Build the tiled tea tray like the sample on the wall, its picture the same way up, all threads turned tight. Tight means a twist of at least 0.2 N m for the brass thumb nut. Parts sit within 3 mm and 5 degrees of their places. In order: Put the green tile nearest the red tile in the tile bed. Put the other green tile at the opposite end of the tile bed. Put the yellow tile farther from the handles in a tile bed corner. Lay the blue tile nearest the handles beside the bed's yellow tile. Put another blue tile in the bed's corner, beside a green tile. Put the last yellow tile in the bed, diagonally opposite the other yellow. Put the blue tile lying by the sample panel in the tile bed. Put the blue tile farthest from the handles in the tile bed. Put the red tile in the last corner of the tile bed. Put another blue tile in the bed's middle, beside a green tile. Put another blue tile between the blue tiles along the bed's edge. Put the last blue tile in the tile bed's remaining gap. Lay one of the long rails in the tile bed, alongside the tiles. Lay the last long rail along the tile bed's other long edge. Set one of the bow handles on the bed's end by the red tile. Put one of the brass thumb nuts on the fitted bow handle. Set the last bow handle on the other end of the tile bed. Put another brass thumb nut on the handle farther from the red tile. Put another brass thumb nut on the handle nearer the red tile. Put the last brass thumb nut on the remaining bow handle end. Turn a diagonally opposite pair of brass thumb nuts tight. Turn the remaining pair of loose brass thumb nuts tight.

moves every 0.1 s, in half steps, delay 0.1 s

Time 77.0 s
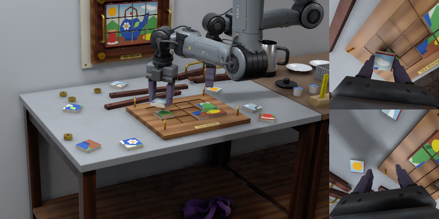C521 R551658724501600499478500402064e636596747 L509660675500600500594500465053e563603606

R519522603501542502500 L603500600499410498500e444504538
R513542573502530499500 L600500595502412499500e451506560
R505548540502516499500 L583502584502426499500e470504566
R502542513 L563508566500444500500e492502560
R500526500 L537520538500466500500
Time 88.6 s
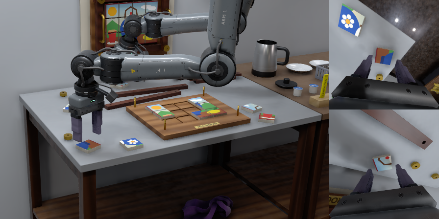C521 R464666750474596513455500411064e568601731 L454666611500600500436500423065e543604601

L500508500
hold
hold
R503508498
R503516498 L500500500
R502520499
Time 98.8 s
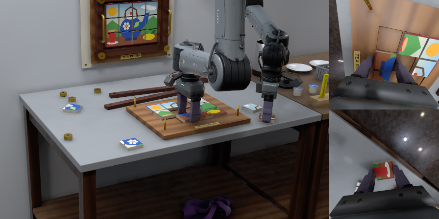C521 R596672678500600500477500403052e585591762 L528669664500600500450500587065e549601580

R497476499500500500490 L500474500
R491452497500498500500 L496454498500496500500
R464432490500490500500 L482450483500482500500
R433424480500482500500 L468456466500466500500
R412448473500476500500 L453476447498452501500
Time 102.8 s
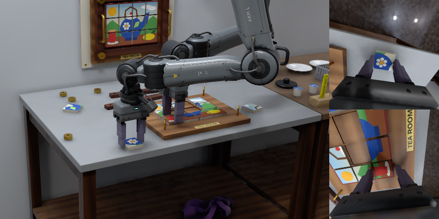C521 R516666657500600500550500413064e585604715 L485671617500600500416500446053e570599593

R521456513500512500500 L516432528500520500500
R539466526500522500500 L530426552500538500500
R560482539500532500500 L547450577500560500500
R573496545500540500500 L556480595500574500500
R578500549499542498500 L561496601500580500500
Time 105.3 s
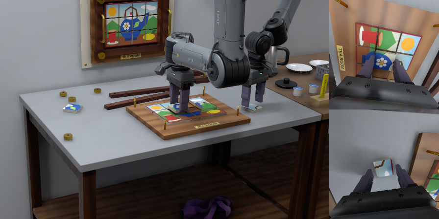C521 R586668700500600500427500432064e630573766 L521664676500600500450500587053e550604594

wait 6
R500508500 L500506500
R500518500 L500512500
R500520500 L500514500
R499518498500500500460 L500512500501500502512
R500512500500500500460
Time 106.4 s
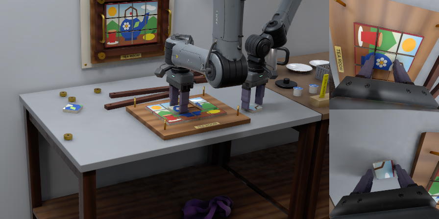C521 R587671700500600500427500432064e631573765 L521666676500600500450501587053e548604594

R499504498500500500460
R500500500 L500500500
R500500500500500500460
R500500500500500500490
R500496500500500500490 L500496500
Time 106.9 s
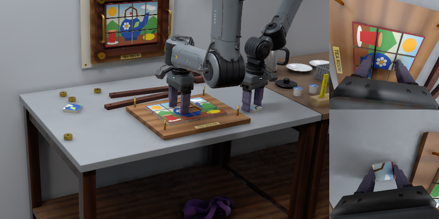C521 R586673700500600500427500432052e631574764 L521667676500600500450500587065e547604593

R498474501500502500490 L498476501
R491452501500508500500 L494458502500494500500
R467444498500528500500 L471456503500476500500
R436448495500554500500 L440466504500456500500
R401468489500580500500 L411482507500434500500
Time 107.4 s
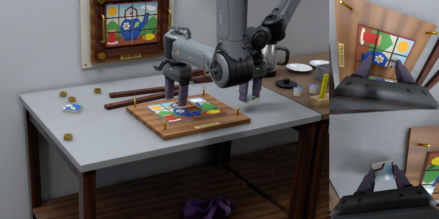C521 R582662700500600500417500444052e631573765 L517659677500600500440500580065e551604595

R381490491500600500500 L390494509500420500500
R373500491500610500500 L383498509500414500500
R371502490501612502500 L383498509500412500500
R367500493501610502500 L381498513500412500500
R372500492500606500500 L382500511498412501500
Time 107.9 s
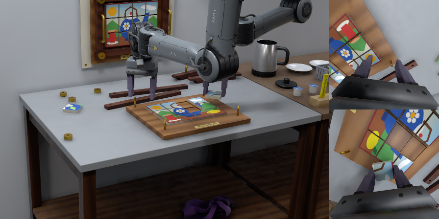C521 R549660697500600500407500538052e624591742 L487658679501600500401501514065e543604607

R394502489500592500500 L384500510499412503500
R420508491500570500500 L383500509499412503500
R453520498500540500500 L384500510501412502500
R483528500500516500500 L386500509501412502500
R499522498 L389500510500414500500
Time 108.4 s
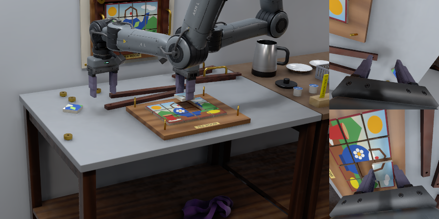C521 R527662696500600499449501586052e602601730 L457658682500600500419500442065e523599620

L391502510500418500500
R499500503501500502500 L410518510499434503500
R499498503 L437538506499454503500
L471548500500476500500
L493542500
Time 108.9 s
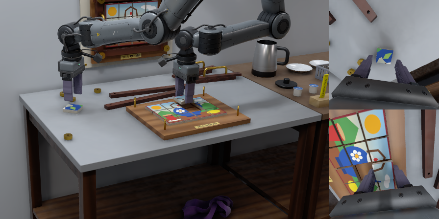C521 R526665696500600500450500587052e603602727 L431663685501600500476500403065e504586635

L500526500
hold
hold
hold
hold
R500508500 L500508500
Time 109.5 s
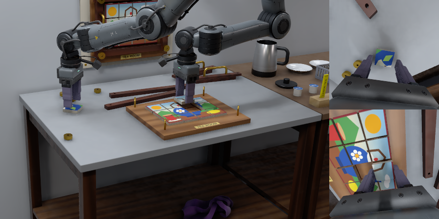C521 R526665696500600500450500587052e603602727 L431668685500600500477500403065e501583637

R498516501 L503516501500498500500
R500518500 L503518501
R503516501500500500512 L502516499500500500460
R500510500 L500508500500500500460
L498502501500500500460
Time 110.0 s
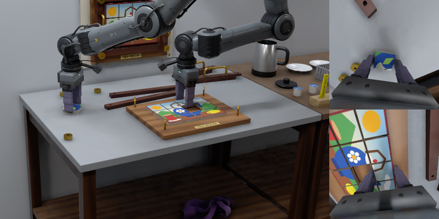C521 R527669696500600500450500587052e605602721 L431672685500600500477500403065e500582637

hold
hold
L500500500500500500460
R500496500 L500496500500500500490
R498476501 L503476501500500500490
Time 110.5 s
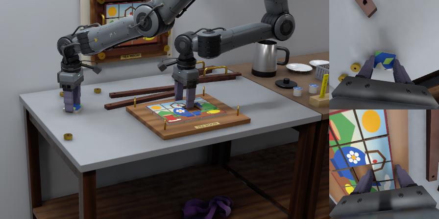C521 R526669696500600500450500587064e605602721 L431672685501600500477500403053e499581638

R496450505 L507452500500502500490
R486424522e457492594 L530434502500508500500
R472408538499502498473e450486591 L558428500500514500500
R452422561499504498500e455492555 L594450500500522500500
R432452582500504500500 L619480497500526500500
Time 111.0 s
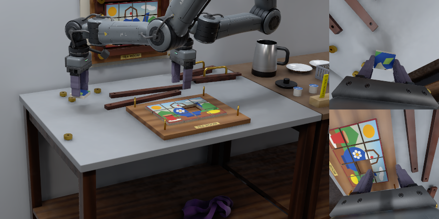C521 R522651702500600500451500587064e597600739 L440656685499600501470500405053e509590631

R424478592500504500500 L631498498499528498500
R422494596500506500500 L631502498499530498500
R422502596502506499500 L628502501499530498500
R425508589503504501500 L630502500499530498500
R443518570501502502500 L630502500500530500500
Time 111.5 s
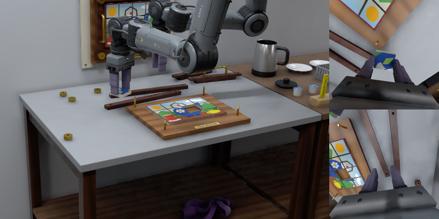C521 R501647727501600500455501590037e585602737 L475655684500600500445500416053e530602615

R464530543501502502500 L631502498499530498500
R485524520 L631502498499530498500
L630502500500530500500
L628502501500530500500
L625502500501530497500
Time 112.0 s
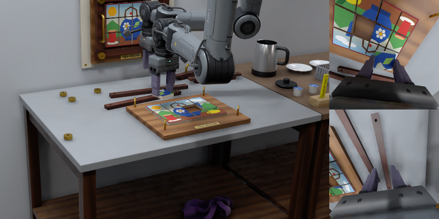C521 R495652736500600500457500590037e578602731 L511655684499600500424499435053e541604600

L607514498501526497500
L584530499500520500500
L549540501500512500500
L520540501
L504526499
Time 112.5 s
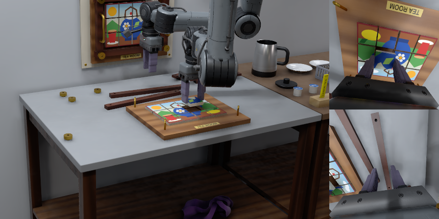C521 R495652736500600500456500590037e578602731 L533661683499600500413499450053e543604594

L500508500
hold
hold
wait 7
R500520500 L500502500
R500542500 L500506500
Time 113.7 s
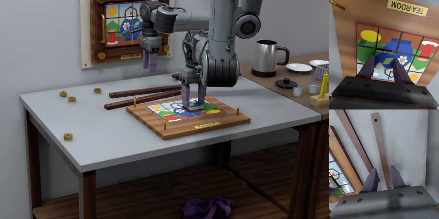C521 R495652736500600500457500590037e578602731 L534664683500600500413500450053e544604594

R501564497 L499510498
R499578498 L499512498
R499570498 L500510500
R502550499500500500463 L500508500500500500512
R501526502
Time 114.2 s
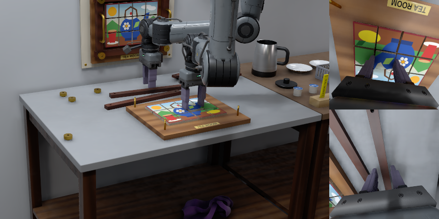C521 R495667736500600499457500590037e576603715 L533667683500600500413500450053e544604594

hold
hold
hold
hold
R500496500 L500496500
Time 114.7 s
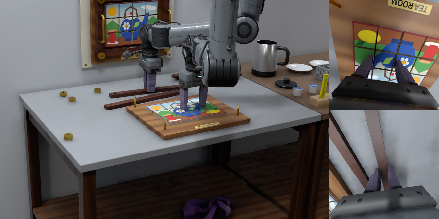C521 R495672736500600500456500590023e575603712 L533667683500600500413500450065e544604594

R500476500 L497476499
R502450496 L492454496
R510424479 L473442477500496500500
R526412456500498500500 L451442456500494500500
R542438431499494498500 L428464433499492498500
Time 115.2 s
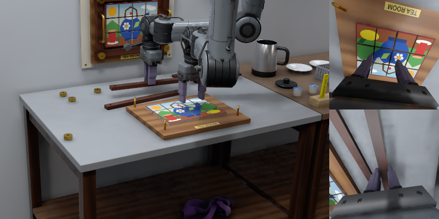C521 R495664735500600500457500590023e578604722 L532660683500600501413500450065e543604591

R554474416498494497500 L412488419497490499500
R557492406499494498500 L404500410498488501500
R554498408500494500500 L401502410500488500500
R546500426 L403502413500488500500
R536504442497496499500 L403500416499488503500
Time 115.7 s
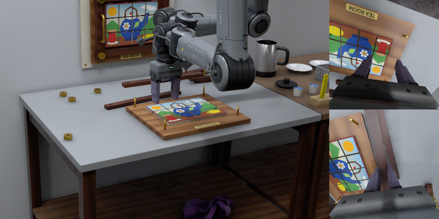C521 R509653711500600501452499588023e587602736 L507654660501600500419501441065e553602582

R522516464 L400500413499490503500
R509524482 L400500413498490501500
R502516496 L402502412498488501500
L400502415498488501500
R498500501 L404504418500488500500
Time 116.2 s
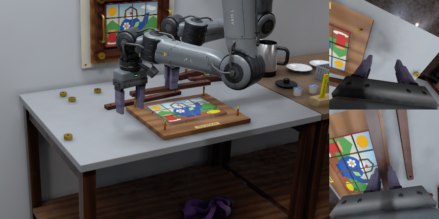C521 R515657703500600499450501587023e591602733 L480654636500600500426500433065e558602590

L410508423500490500500
L433522444498492501500
L458530466
L480522485
hold
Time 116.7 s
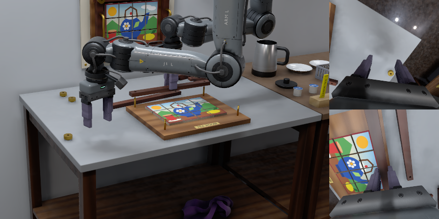C521 R514657703500600499450501587023e591602733 L460657619500600500431500427065e548604599

hold
L500500500500498500500
hold
hold
hold
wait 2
